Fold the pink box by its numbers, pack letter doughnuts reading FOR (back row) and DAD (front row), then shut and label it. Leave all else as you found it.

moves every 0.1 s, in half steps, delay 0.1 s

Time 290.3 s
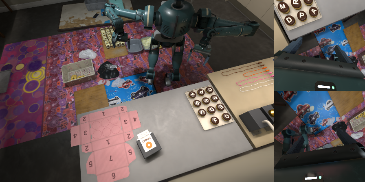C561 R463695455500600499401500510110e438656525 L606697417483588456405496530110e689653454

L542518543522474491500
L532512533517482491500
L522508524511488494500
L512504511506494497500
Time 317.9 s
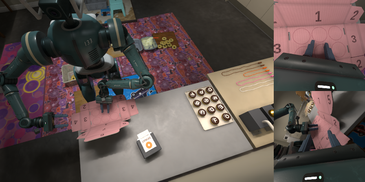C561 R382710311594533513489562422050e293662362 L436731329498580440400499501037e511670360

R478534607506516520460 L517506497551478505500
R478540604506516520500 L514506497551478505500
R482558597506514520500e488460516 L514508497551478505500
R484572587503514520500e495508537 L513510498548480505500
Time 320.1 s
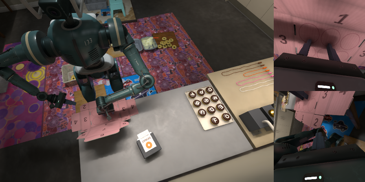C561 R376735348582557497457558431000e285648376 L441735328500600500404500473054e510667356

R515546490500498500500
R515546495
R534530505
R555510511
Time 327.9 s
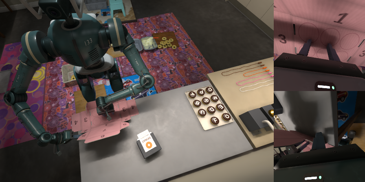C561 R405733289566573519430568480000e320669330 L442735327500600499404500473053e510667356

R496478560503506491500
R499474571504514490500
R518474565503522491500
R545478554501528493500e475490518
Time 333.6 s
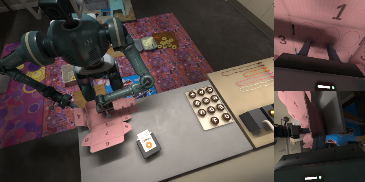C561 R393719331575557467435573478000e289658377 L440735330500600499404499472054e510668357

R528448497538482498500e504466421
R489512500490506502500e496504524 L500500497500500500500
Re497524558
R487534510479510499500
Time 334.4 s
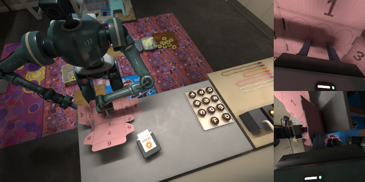C561 R396718330576559474436575483000e289658371 L440735330500600499404499472054e510668357

R507460484521484504500 L501512501
R507456484524482504500
R509448481527478504500
R511440480531476502500
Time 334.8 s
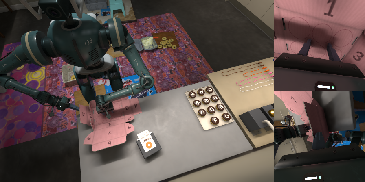C561 R398710328577563490436576486000e289650359 L440735330500600499404499472054e510668357

R525448488526476511540 L506502500500498500500
R545478499511482532540 L518480498500492500500
R552504503495490543540 L527464498500490500500
R533506501491496530540 L517472497e513516524
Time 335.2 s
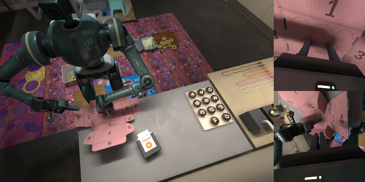C561 R403701325569571513430570487011e297658349 L442734330500600499405500470054e511667358

R508504500497500511534 L504492498500498500500e495552537
L499500501e484564543
R500502500500500500500 Le478560543
R500500500 Le473558543
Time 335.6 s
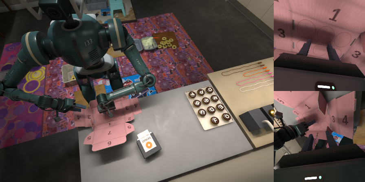C561 R407702325559580511421560485047e304663343 L444730330500600499406499467054e512675364

Le470556543
Le464552543
L499500499e460548542
L499500499500500500460e456546541
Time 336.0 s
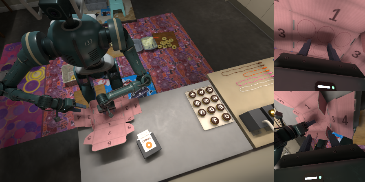C561 R407702325559580511421560484054e304663343 L444730330499600500406499467054e505686373

R518506504497498514500 L510472504496498507460
R547512506492494540500 L526426511493494519460e542490523
R564526503487490557500 L536402526489496531460e573476537
R564548500484488560500 L539406546488502541466e582478570
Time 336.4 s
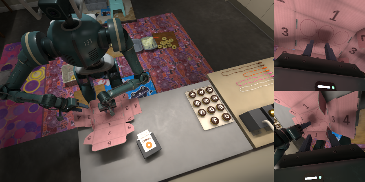C561 R412703326548587511415549481054e313668336 L446723331493600497407493465034e504691380

R548572499486488550500 L538438576490508543500
R531590499488488536500 L540474600494512541500
R521598498491488527500e561520497 L542500609498514537500
R516594498493490521500e548518502 L539506604498514534500
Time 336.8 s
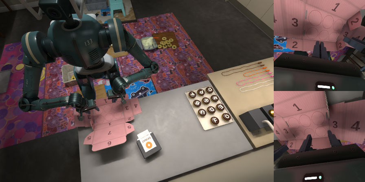C561 R423717326513599504405514470054e341675324 L455710345464593491412463471000e523685402

R513580498493492516500 L536508595498514531500
R506558500497496509500 L532516586499512530500e553378603
R503538500 L526522577499510530500e540378571
R501532499500500500500 L520536563502506530500e524412545
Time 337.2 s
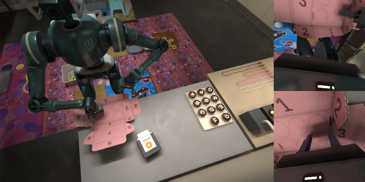C561 R425734326500600500407500464054e349679325 L463712365443582494420443480000e537663431

R501528501 L511562544505504530500e494488530
R500530500 L502586524506500528500
L493592510508498527500
L474580495508492521500
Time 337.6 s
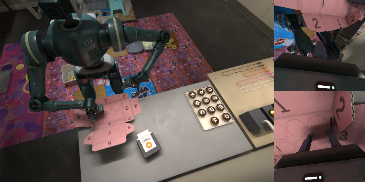C561 R425736326500600500406500465054e350679326 L466724375427568497433428481000e537657439

L453556474505484513500
L443536462500480503500
L450522463500482500500
L467512474501488499500
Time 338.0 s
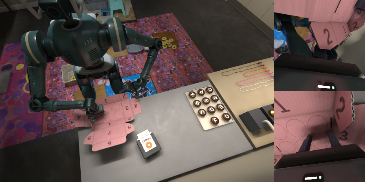C561 R425736326500600500406500465054e350679326 L457737372421560491444422473000e527673440

L480504486
hold
L486502495501504501500
hold
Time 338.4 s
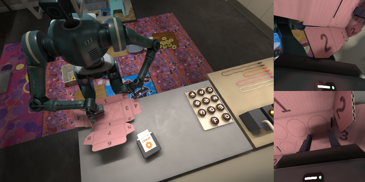C561 R425736326501600499407500464052e349679326 L454738369422561485445423469000e525675441

hold
L513500490
L538496486503508503500
L559498482
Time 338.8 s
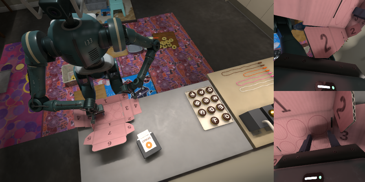C561 R426736325501600499407500464052e350679326 L455738369422561485446422469000e525675441

L559494485501508501500
L551486482
L538478475501502499500
L529470461497502492500
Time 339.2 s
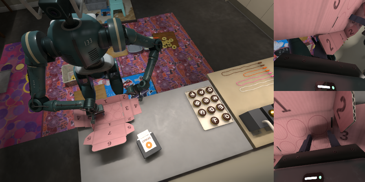C561 R426736325501600499407500464053e350679326 L466736365421561488445422471000e529672438

L523462447491502483500
L503460439487502479500
L479464438485500481500
L455474446487500488500
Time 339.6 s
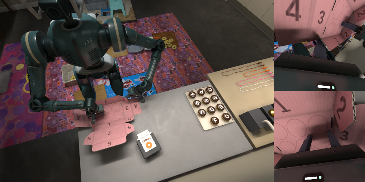C561 R426736325501600499407500464053e350679326 L470729356428568485436427475000e532670432

L440486459490500493500
L430504480
L429516499499500501500
L444522513
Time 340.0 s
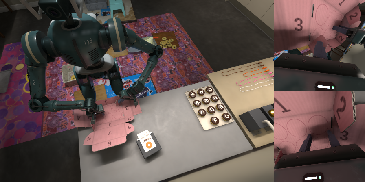C561 R426736325501600499407500464053e350679326 L458726347433571480431430481000e528679426

L461522518
L482514513
L497504503
L515492490500500500500
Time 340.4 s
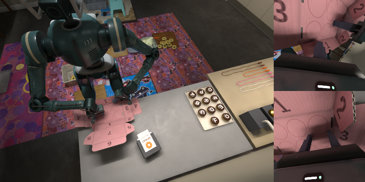C561 R426736325501600499407500464053e350679326 L449729350432571480432429481000e523683427

L536482479
L566480477
L589482477
L596490475
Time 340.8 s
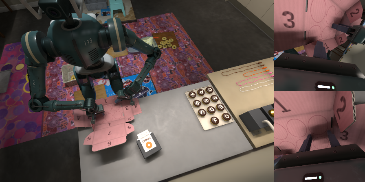C561 R426736325501600499407500464053e350679326 L457726348432571480432429481000e527679426

L596496472500500503500
L598500470e514484494
L597502465
L585506451
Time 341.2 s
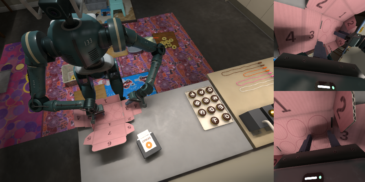C561 R426736325501600499407500464053e350679326 L477724342431570480433428481000e533673425

L572508433
L553510418
L543512408
L536514404501500496500
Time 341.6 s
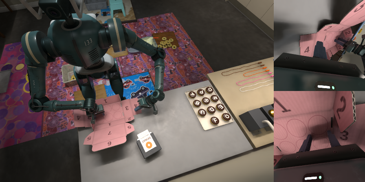C561 R426736325501600499407500464053e350679326 L493725330431569480433428481000e532676415

L528516410
L493522435501498496500
L454530464501498493500
L432532485501500493500
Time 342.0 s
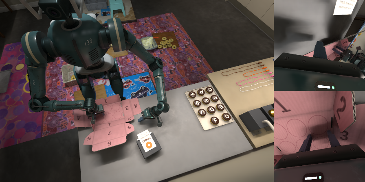C561 R426736325500600499407500464053e350679326 L496728312432571481432429481000e527680397

L435524499501500496500
L455500526500498503500
L470478552496494510500
L467466554496486513500
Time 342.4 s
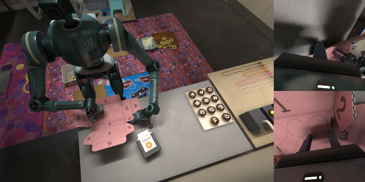C561 R426736325501600499407500464053e350679326 L484732312434573481430431480000e524683398

L450468544497478511500
L434474517499472507500
L426484496500468503500
L429500476500470503500
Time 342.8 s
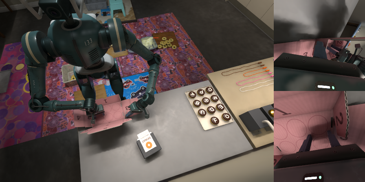C561 R426736325501600499407500464053e350679326 L474725321433568469438426472000e526683412

L436516463500474503500
L457528459499482501500
L475528465500492500500
L491520478
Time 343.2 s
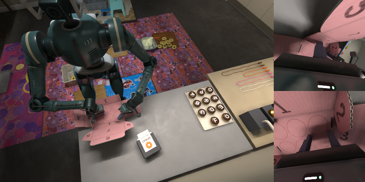C561 R426736325501600499407500464053e350679326 L461727315440567456446426461000e518689411

hold
hold
hold
hold
L501500501
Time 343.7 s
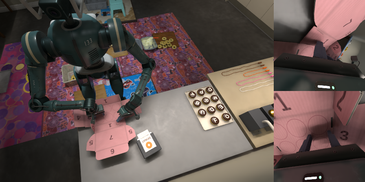C561 R426736325501600499407500464053e350679326 L460729313440567456446426461000e516691408

L512488517500504500500
L526474533500508500500
L539474537501512501500
L547478534501520499500
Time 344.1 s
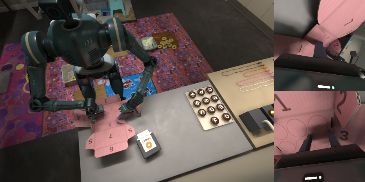C561 R426736325501600499407500464053e350679326 L464725318439567458444426463000e519688411

L567468537495532487500
L583454541487544476540
L567452534484552468540
L539458523484556465540
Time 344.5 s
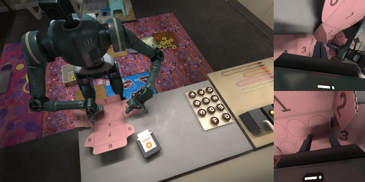C561 R426736325501600499407500464053e350679326 L478717326438572470429432484006e530678415

L512464511484558465540
L494468503484560465540
L484472499484560465540
L483476498485560466540
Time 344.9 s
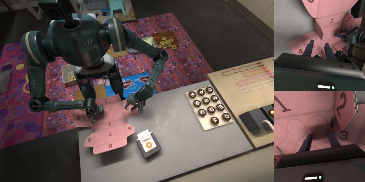C561 R426736325501600499407500464053e350679326 L479709329449585484415454526042e535671408

L482484496488560466540
L482492496492562468540
L480500495496564469540
L480506495501564470533
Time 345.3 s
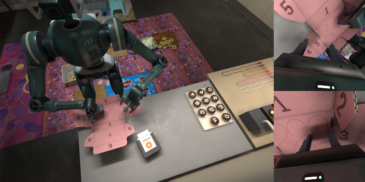C561 R426736325501600499407500464053e350679326 L475706329467594496428477565078e533671395

L479512493505564472500
L480516495506562473500e476482424
L484516493505552477500e484470435
L490512493504538482500e492468451
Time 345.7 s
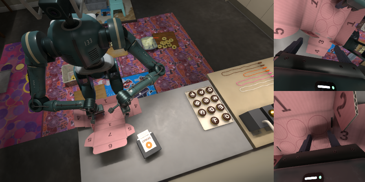C561 R426736325501600499407500464053e350679326 L471708328489599509461487591106e527670379

L493508496503522491500e495480470
hold
L501502499500500500500
hold
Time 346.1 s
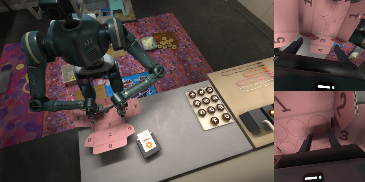C561 R426736325501600499407500464053e350679326 L469710328497599511473488596106e526666372

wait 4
L501504496
hold
hold
hold
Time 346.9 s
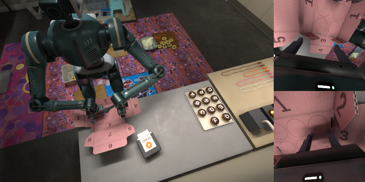C561 R426736325501600499407500464053e350679326 L470710327497599511473489595106e526666372

R500502500501510501500
R504478498501516501500
R524476501500514500500
R537490508 L499502501
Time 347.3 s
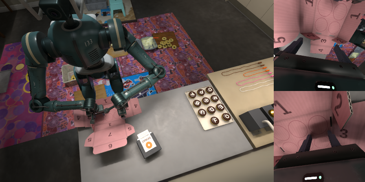C561 R426734325500600500404500471054e350680326 L470710327497599511473488595106e526666372

R530512506 L497516506503502500500
R514526503 L493532510504502501500
R504532501 L492540509504502501500
R500528503 L495538509
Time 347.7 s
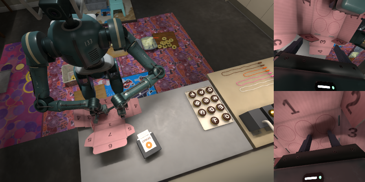C561 R432736326500600500404500472053e356681326 L469714328496599513474486596106e526667372

R499526501 L495526517499500501500
L492514534497500500500
L490514545503500500500
L488516550510500501500
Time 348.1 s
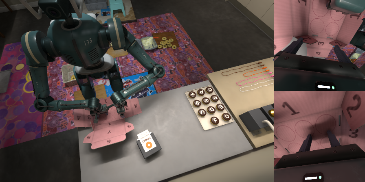C561 R432736326501600499404500472053e356681327 L467716333497599510474490596106e526669375

L488520550518500504500
L490524545521500507500
L494528530504500501500
L499530513484500496500
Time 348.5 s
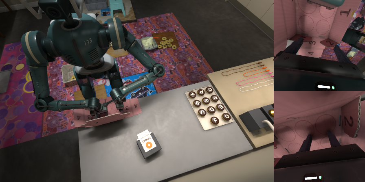C561 R432736326501600499404500472053e356681327 L464718342495599516474483595105e527671378

R499526501 L501524501486502497500
L504516496497500500489
L504520493501500501500
L505520489503500500479
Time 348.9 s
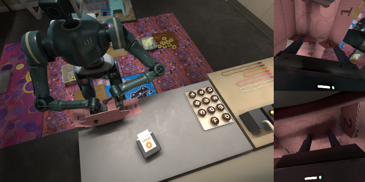C561 R432736326501600499404500472053e356681327 L464719343498600509474491596100e528671380

L505522489
L505524489500498500487
L504524487497498500500
L505524489496498499491
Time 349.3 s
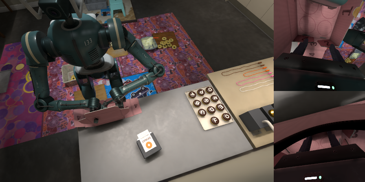C561 R432736326501600499404500472053e356681327 L465720340497599511474489596072e527671379

L505526489493498499500
L505526489493498499492
L505530489489498497500
L505528489489498497500
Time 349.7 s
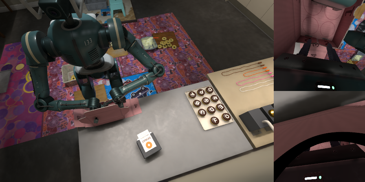C561 R432736326501600499404500472053e356681327 L465722338499600505473495596052e527672379

L505528491493498499500
hold
hold
R500498503
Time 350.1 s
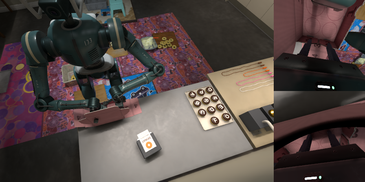C561 R432736326501600499404500472053e356681327 L465722338500600499473501596052e527672380

R502464504500500497460
R503420506492498476460e460480487
R507392504482494455460
R523390502472492445460
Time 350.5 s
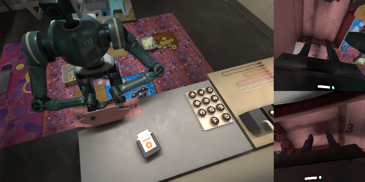C561 R432725328512599495405510471039e353680325 L465722338500600499473501596051e527672380

R547398498463490446465
R572408494456486450500
R589414491452486454500
R590424481457488461500e541498492
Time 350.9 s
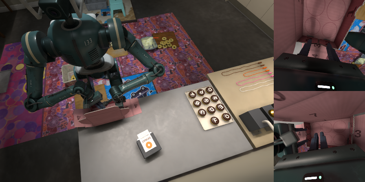C561 R443704328548583472417534456003e345678325 L465722338500600499472501596051e527672380

R580434466465490470500
R557458446483494483500
R535482431500498494500
R524500423510500501500
